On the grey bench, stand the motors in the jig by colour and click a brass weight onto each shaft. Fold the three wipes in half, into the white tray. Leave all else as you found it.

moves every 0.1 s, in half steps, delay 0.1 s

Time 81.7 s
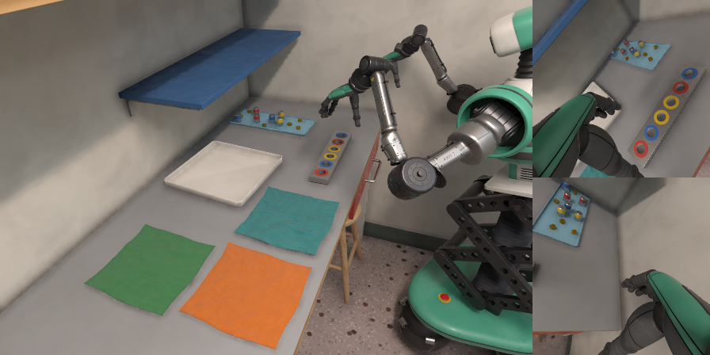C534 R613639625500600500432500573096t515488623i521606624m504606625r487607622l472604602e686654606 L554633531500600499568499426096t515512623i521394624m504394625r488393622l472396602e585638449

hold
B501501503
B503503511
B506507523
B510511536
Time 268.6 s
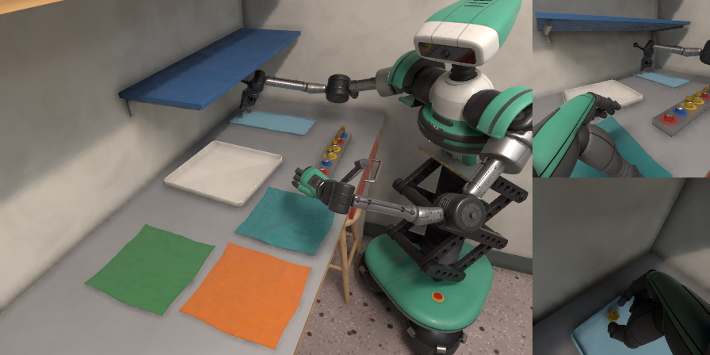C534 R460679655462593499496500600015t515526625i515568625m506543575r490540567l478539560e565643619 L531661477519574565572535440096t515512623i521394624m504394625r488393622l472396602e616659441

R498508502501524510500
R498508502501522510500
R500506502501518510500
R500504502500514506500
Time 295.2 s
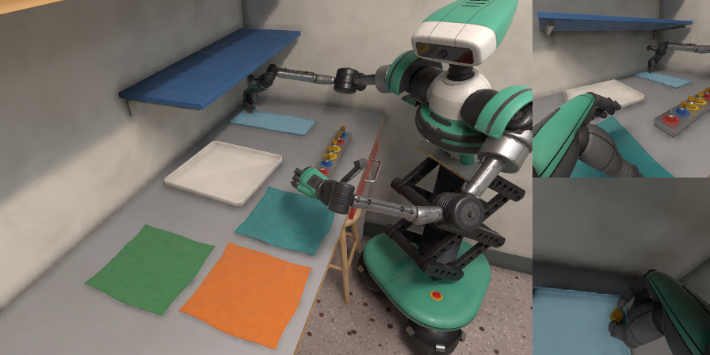C534 R468685669485598486432500573012t515528624i515566625m506544574r490540566l479539559e575641636 L530661477518574565573535441096t515512623i521394624m504394625r488393622l472396602e616659442

R502502500
Rt500503500i500497500
Rt500506500i501495500
Ri501495500
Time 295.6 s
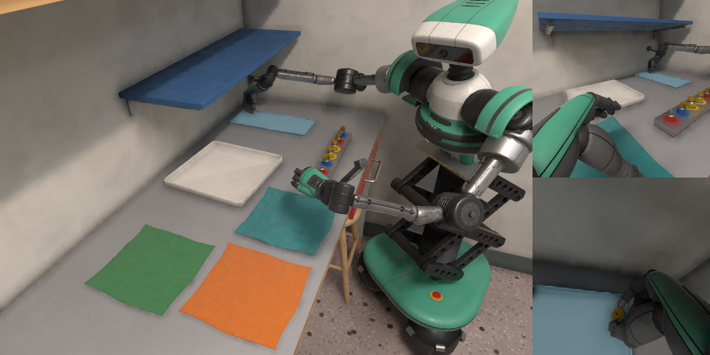C534 R468685669485598486432500573010t515529624i515565626m506544574r490540566l479539559e576641636 L530661477518574565573535441096t515512623i521394624m504394625r488393622l472396602e616659442

Rt500505500i501495500
Rt500502499i500497499
Rt501507497i501492497m500500498r500500498l500500499
Rt501512496i502487496m500500497r500500497l501500497
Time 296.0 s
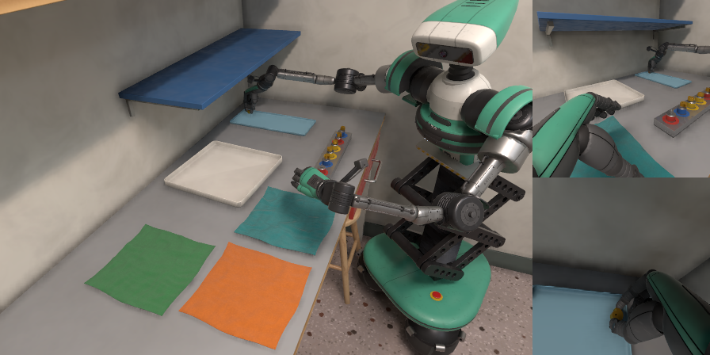C534 R469685669485598486432500573006t515532625i516562626m506544574r490540566l479539559e576641636 L530661477518574565573535441096t515512623i521394624m504394625r488393622l472396602e616659442

Rt501514496i502487496
Rm500500497r500500497l501501497
Rm500500497r500500497l501501497
Rm500500497
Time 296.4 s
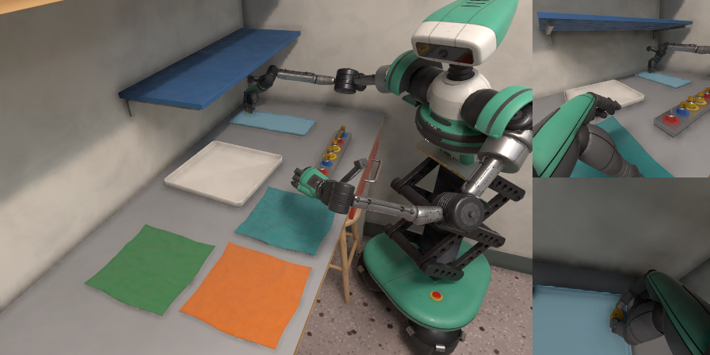C534 R469685669485598486432500573004t515533624i516561625m506544571r490540562l479539556e576641636 L530661477518574565573535441096t515512623i521394624m504394625r488393622l472396602e616659442

Rm500500497r500500497l500500498
hold
Rt502514496m500500497r500501497l500500498
R500496500
R500492500m500500497l500501499
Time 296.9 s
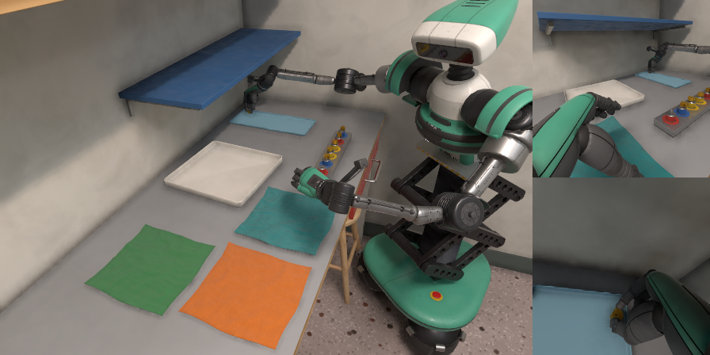C534 R468685669485598486432500573004t515533624i516561625m507544566r490540558l479540553e576641636 L530661477518574565573535441096t515512623i521394624m504394625r488393622l472396602e616659442

R500486500
R500482500m500501497r500501499l500501499
R502476500
R502474500
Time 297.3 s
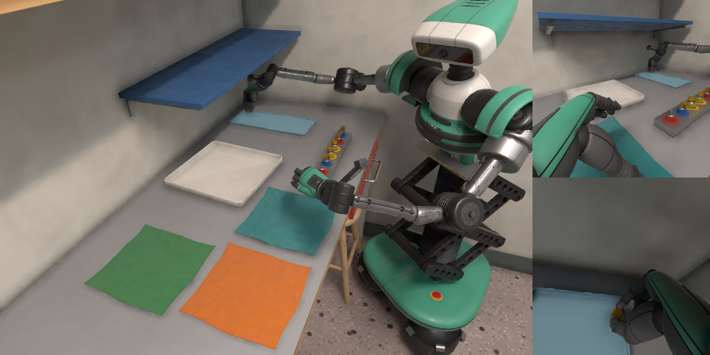C534 R468683669485598486432500573005t515533624i516561625m507545563r490541557l478541552e576640636 L530661477518574565573535441096t515512623i521394624m504394625r488393622l472396602e616659442

R500474500t502513496r499501499l500501499
R500480500
R500486500
hold
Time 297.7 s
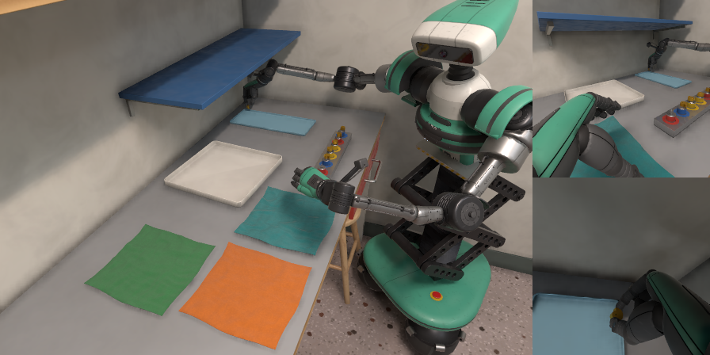C534 R468678669485598486432500573005t515533624i516561625m507545563r490542556l478542551e575639637 L530661477518574565573535441096t515512623i521394624m504394625r488393622l472396602e616659442

hold
hold
R499498490
R499498478
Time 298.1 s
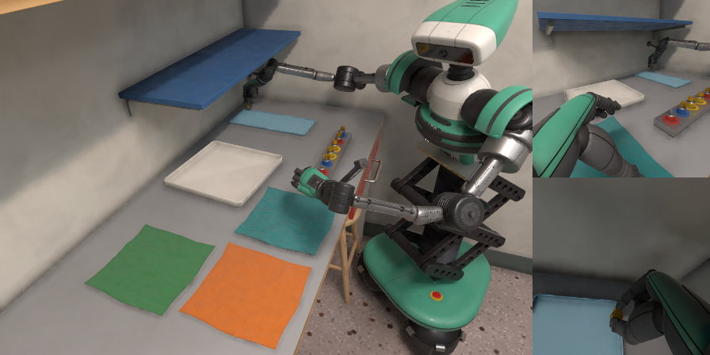C534 R468678668485598486432500573005t515533624i516561625m507545563r490542556l478542550e575639637 L530661477518574565573535441096t515512623i521394624m504394625r488393622l472396602e616659442

R497496460
R497494448
R496492436
R496492432
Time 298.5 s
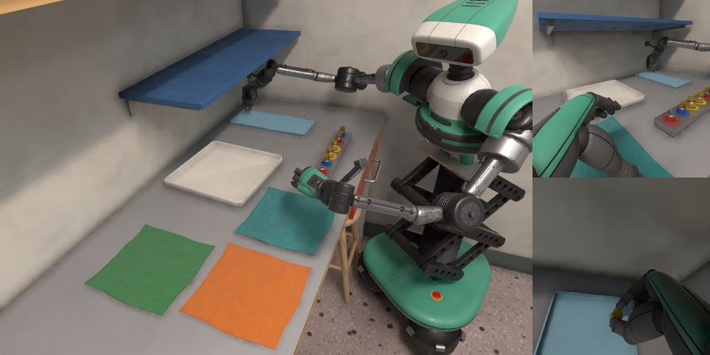C534 R468677659484598486432499573005t515533624i516561625m507545562r490542556l478542550e577640637 L530661477518574565573535441096t515512623i521394624m504394625r488393622l472396602e616659442

R496494436
R497494446
R497496460
R498498476
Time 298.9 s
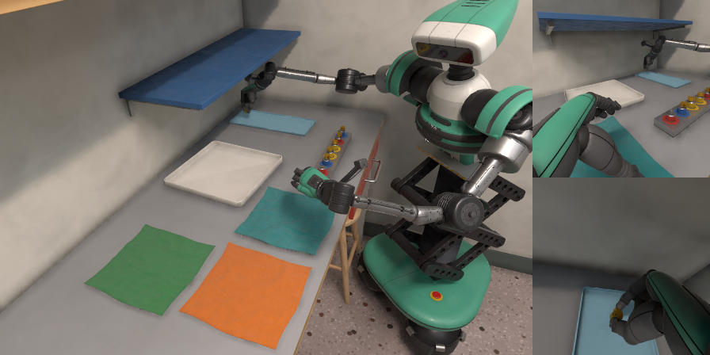C534 R467676648484598487432499573005t515533624i516561625m507545562r490542556l478542550e577642637 L530661477518574565573535441096t515512623i521394624m504394625r488393622l472396602e616659442

R499498488
hold
R500498500
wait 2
B501503496
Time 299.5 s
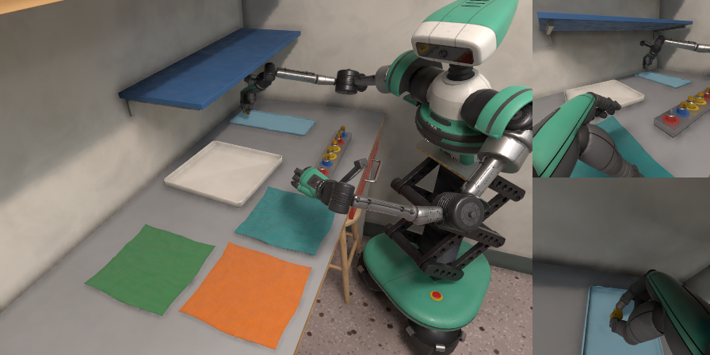C534 R467675646484598486432499573005t515533624i516561625m507545562r490542556l478542550e577642636 L530661477518574565573535441096t515512623i521394624m504394625r488393622l472396602e616659442

B503512485
B507525469
B511538452
B514549440
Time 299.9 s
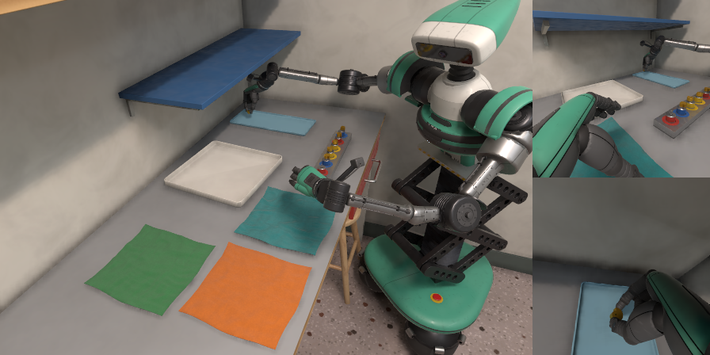C534 R474676652484598487436500577005t516533624i516561625m507545562r490542556l478542550e585642634 L527660479521574563569534436096t515512623i521394624m504394625r488393622l472396602e609659437

B517556431
B518559426
B519558425
B517554430
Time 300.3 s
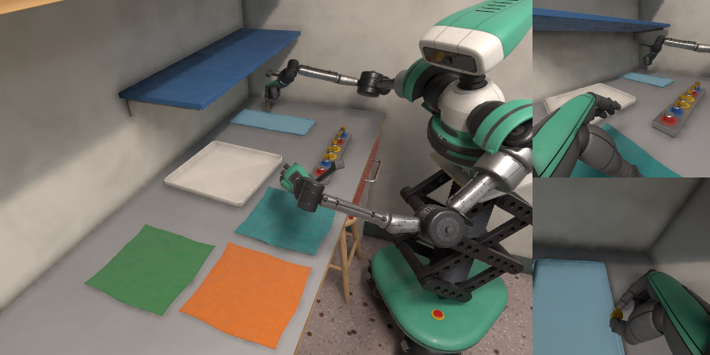C534 R501675662481598491452499588005t516533624i516561625m507545562r490542556l478542550e607642623 L520660482533574558555535424096t515512623i521394624m504394625r488393622l472396602e591659425

B515547440
B511538452
B507526468
B503512484
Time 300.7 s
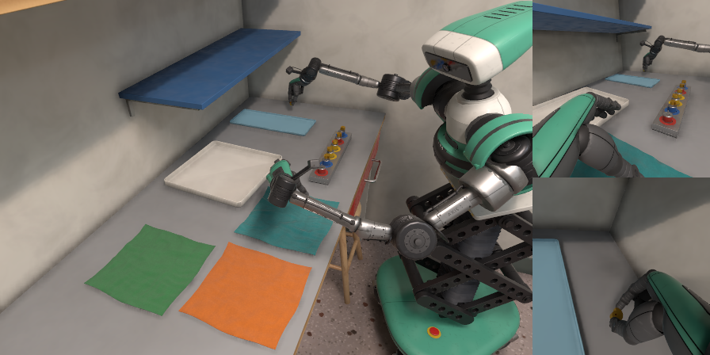C534 R523675666480598494467499594005t516533624i516561625m507545562r490542556l478542550e620642613 L513661486542574552543535416096t515512623i521394624m504394625r488393622l472396602e576659419

hold
hold
hold
hold
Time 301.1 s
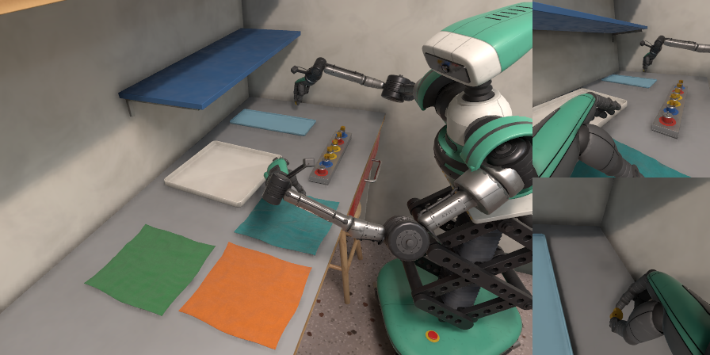C534 R525676668480598494469500595005t516533624i516561625m507545562r490542556l478542550e621642613 L513660488543574551541534416096t515512623i521394624m504394625r488393622l472396602e576659420

hold
hold
hold
R501496492500496500500
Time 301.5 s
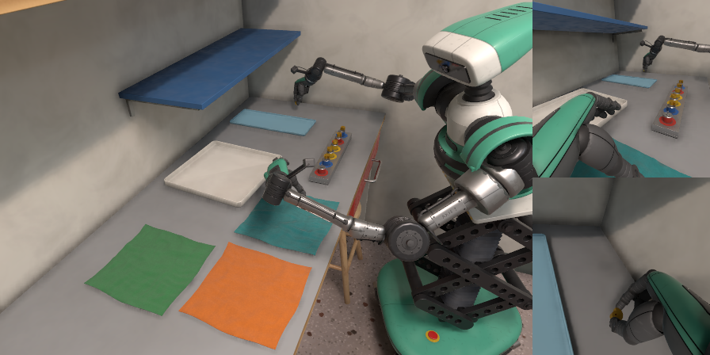C534 R525675667480598494468499595005t516533624i516561625m507545562r490542556l478542550e621642613 L513661487543574552541535416096t515512623i521394624m504394625r488393622l472396602e576659419

R501490480500490500500
R502484464500484500500
R503482452500478500500
R504482438500472500500
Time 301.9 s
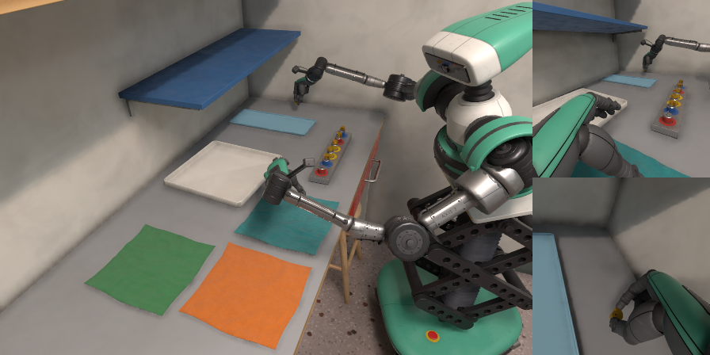C534 R526674663480598493461499592005t516533624i516561625m507545562r490542556l478542550e625641614 L513661487543574552541535416096t515512623i521394624m504394625r488393622l472396602e576659419

R503482426500470500500
R505484418500470500500
R504486414500472498500
R504490412498472498500
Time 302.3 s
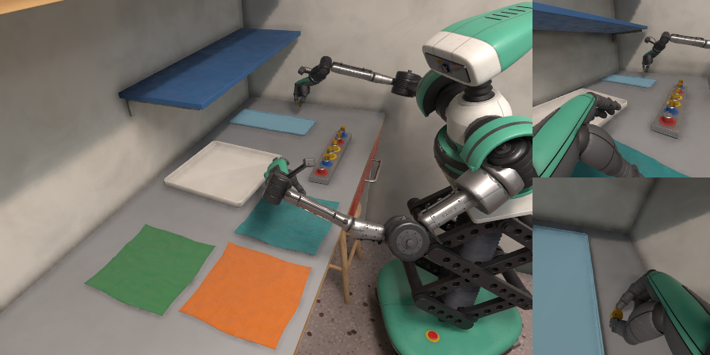C534 R527670648482598490444498583005t516533624i516561625m507545562r490542556l478542550e633638616 L513661487543574552541535416096t515512623i521394624m504394625r488393622l472396602e576659419

R504494410498474500500
R506496409498474500500
R506496411500476500500
R506494411500476500500
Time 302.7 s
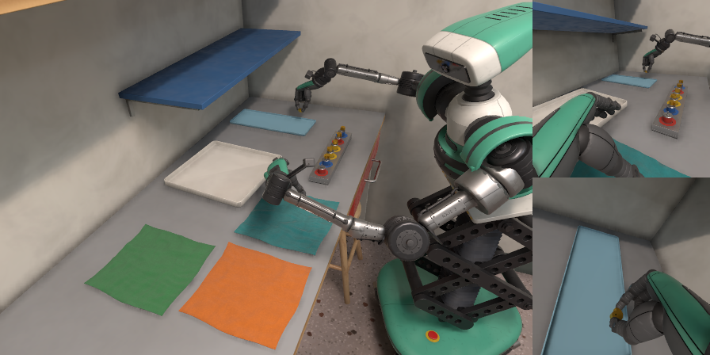C534 R529669630484598487430498571005t516533624i516561625m507545562r490542556l478542550e637641616 L513661487543574552541535416096t515512623i521394624m504394625r488393622l472396602e576659419

R506494411500476500500
R506494411498474498500
R506494411498474498500
R506496411500474500500
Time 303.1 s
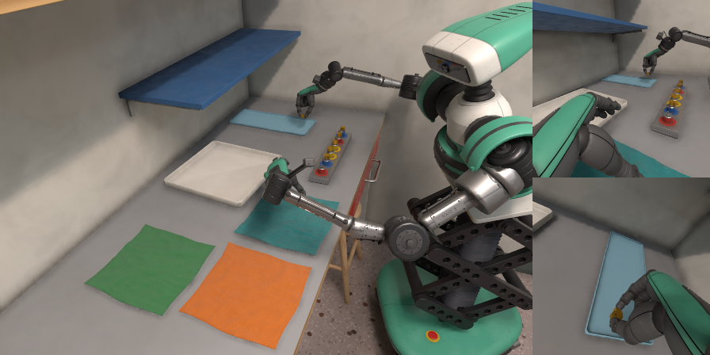C534 R530667613487598485419498559005t516533624i516561625m507545562r490542556l478542550e638643615 L513661487543574552541535416096t515512623i521394624m504394625r488393622l472396602e576659419

R506496411500476500500e500496502
R506494413500476500500e498490504
R508494413500476500500t500513496i502487496r500501500
R508494413500476500500
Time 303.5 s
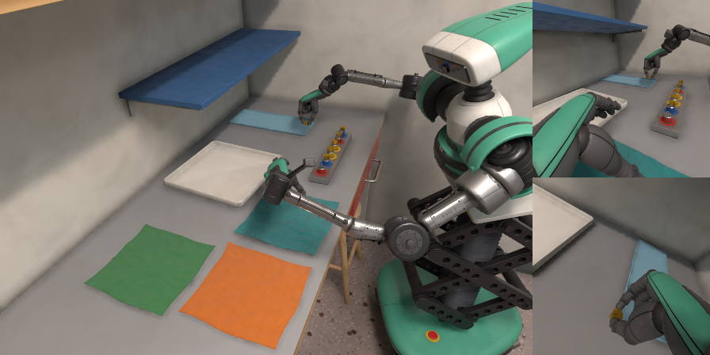C534 R532666595489598483410498544005t516533624i516561625m507545562r490542556l478542550e638642616 L513661487543574552541535416096t515512623i521394624m504394625r488393622l472396602e576659419

R506494413500476500500
R506494413500476500500
R506494413498476500500
R507494415498476500500
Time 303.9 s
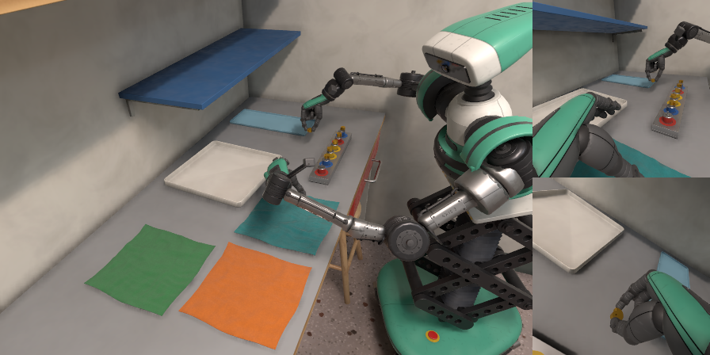C534 R533665577492598483404497528005t514533624i516561625m507545562r490543556l478542550e634640616 L513661487543574552541535416096t515512623i521394624m504394625r488393622l472396602e576659419

R507494415500476500500
R506494413500476500500
R506494413500476500500
R506496413500476500500
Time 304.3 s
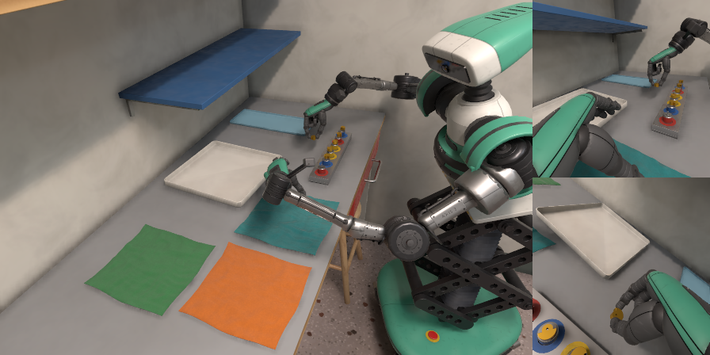C534 R535664559495598482401497511005t514533624i516561625m507545562r490543556l478542550e626645613 L513661487543574552541535416096t515512623i521394624m504394625r488393622l472396602e576659419

R506496413500476500500
R506500413498474500500
R505504418498476500500
R505512428500478498500t502513496
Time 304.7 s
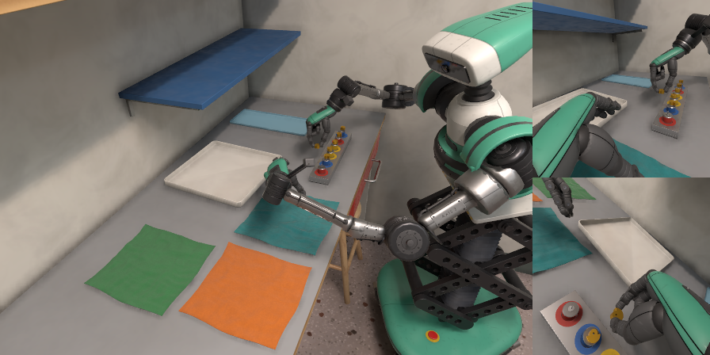C534 R536664542498598481400497494005t514533624i516561625m507545562r490543556l478542550e617652607 L513661487543574552541535416096t515512623i521394624m504394625r488393622l472396602e576659419

R504516438500480500500
R503518456500484500500
R502516470498490500500
R501512486
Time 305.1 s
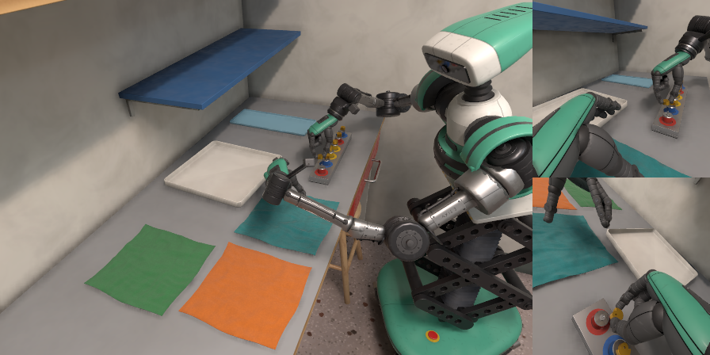C534 R537667530501598481402497481005t515533624i516561625m507545562r490543556l478542550e612656603 L513661487543574552541535416096t515512623i521394624m504394625r488393622l472396602e576659419

R502506494
R502502498
hold
hold
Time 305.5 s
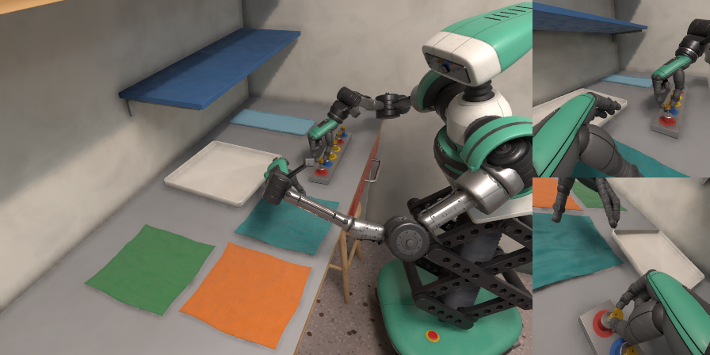C534 R537668529501598481402497481005t515533624i516561625m507545562r490543556l478542550e612657602 L513661487543574552541535416096t515512623i521394624m504394625r488393622l472396602e576659419

hold
R500500500502500500500
R500502500502500502500
hold
R502502498
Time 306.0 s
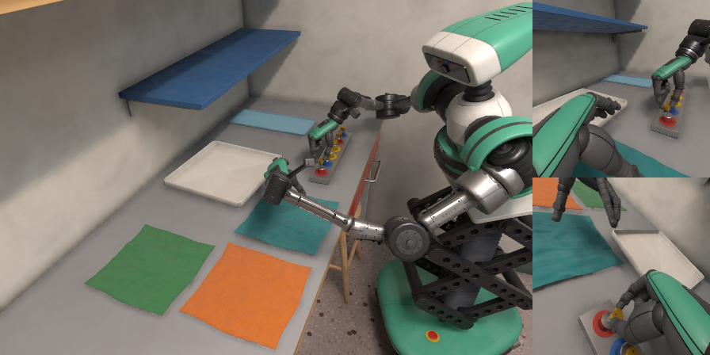C534 R537669529500598482402497481005t515533624i516561625m507545562r490543556l478542550e612657602 L513661487543574552541535416096t515512623i521394624m504394625r488393622l472396602e576659419

hold
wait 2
R500502500
hold
R500504500
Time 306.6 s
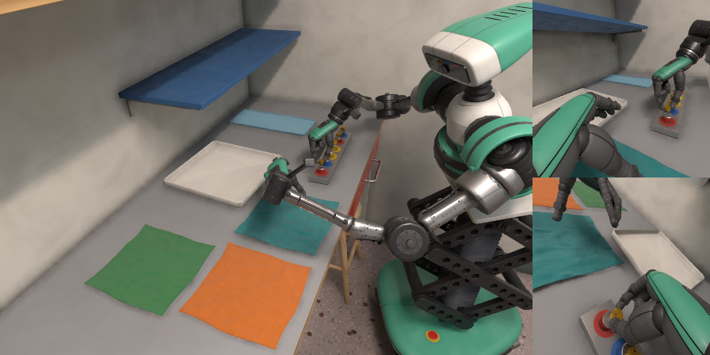C534 R537669528500598482402497481005t515533624i516561625m507545562r490543556l478542550e612657602 L513661487543574552541535416096t515512623i521394624m504394625r488393622l472396602e576659419

R500504500
R500506502
R500504502t503513496i502487495
R500504500
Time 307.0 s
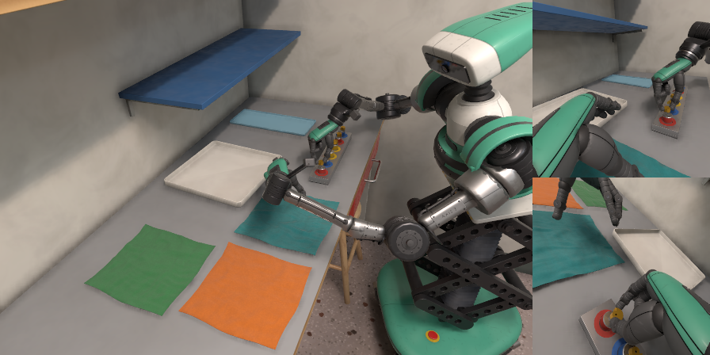C534 R537670528500598482402497480005t515533624i516561625m507545562r490543556l478542550e613657603 L513661487543574552541535416096t515512623i521394624m504394625r488393622l472396602e576659419

R500506500
R502506500
R502504500
R500502500
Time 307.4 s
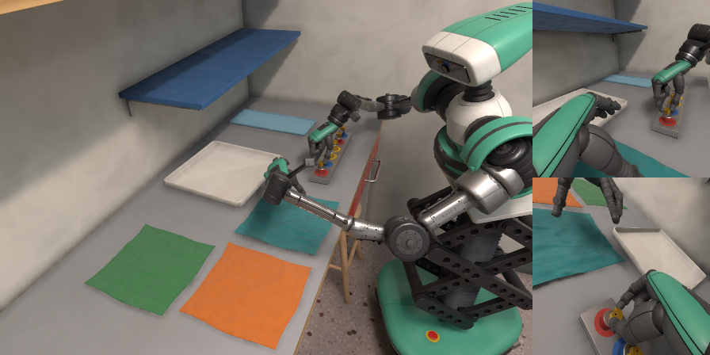C534 R537671529500598482402497481005t516533624i516561625m507545562r490543556l478542550e613657603 L513661487543574552541535416096t515512623i521394624m504394625r488393622l472396602e576659419

hold
hold
hold
Rt500507498i501494498
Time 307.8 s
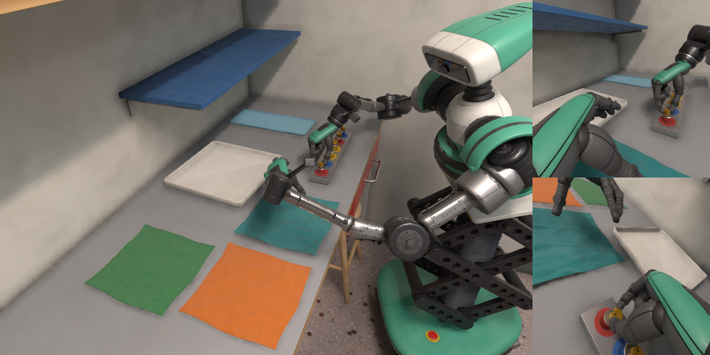C534 R537672529500598482402497481005t516533624i516561625m507545562r490543556l478542550e613658603 L513661487543574552541535416096t515512623i521394624m504394625r488393622l472396602e576659419

Rt499500500i500499500
Rt500499500i500501500
Rt500498500i500501500
Rt500498500i500502500
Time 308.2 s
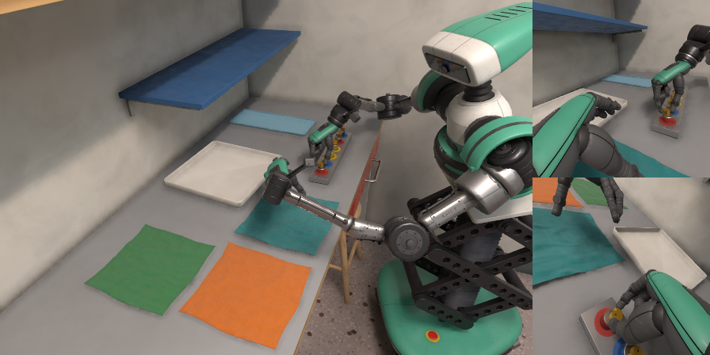C534 R537672529500598482402497481008t516531624i516563625m507545562r490543556l478542550e613658603 L513661487543574552541535416096t515512623i521394624m504394625r488393622l472396602e576659419

Rt500497500i500503500
Rt500493500i500507500m500499504r500498503l500499503
Rr500497504
Rt499495500m500500506r500498506l501498506
Rm500500506l501499503
